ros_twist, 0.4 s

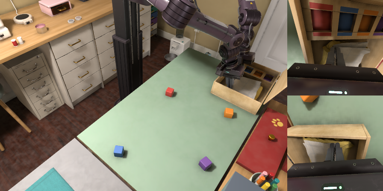R 562 2 56, 27 11 -96, -96 4 -26, 3. L 566 122 56, 26 -14 -96, 96 -4 27, 4. Base. Camera 688 -844 759, -44 54 -72, 79 62 -1

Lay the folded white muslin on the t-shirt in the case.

right_twist: {linear: {x: -0.005, y: 0.001, z: -0.008}, angular: {x: 0.00, y: 0.00, z: 0.00}}
right_gripper: {position: 0.005}
left_twist: {linear: {x: -0.005, y: -0.001, z: -0.008}, angular: {x: 0.01, y: 0.01, z: 0.00}}
left_gripper: {position: 0.006}
cmd_vel: {linear: {x: 0.000, y: 0.000}, angular: {z: 0.000}}
